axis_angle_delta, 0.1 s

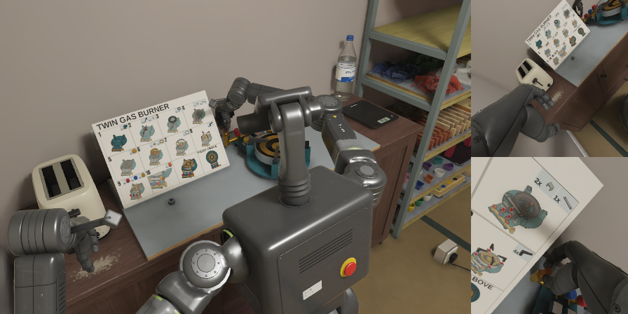R 708 -195 118, 0 0 -100, 100 1 0, 11, tips 14 35 123, 23 60 124, 6 61 125, -10 43 56, -22 42 51. L 216 408 258, 0 0 -100, -97 26 0, 34, tips 15 -23 124, 23 -71 126, 6 -71 126, -10 -40 66, -22 -39 60. Base. Camera -366 374 847, 71 -40 -59, -53 -85 -5

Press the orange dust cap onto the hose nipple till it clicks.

right position: -0.1 0.0 -1.0; gripper: 0.0; thumb: 0.1 1.2 -0.4; index: -0.1 -0.5 -0.2; middle: 0.1 -0.6 -0.2; ring: 0.0 -0.1 0.0; little: 0.1 0.0 0.0
left position: 0.0 0.0 0.0; thumb: 0.0 0.1 0.0; ring: 0.0 0.0 0.0; little: 0.0 0.0 0.0
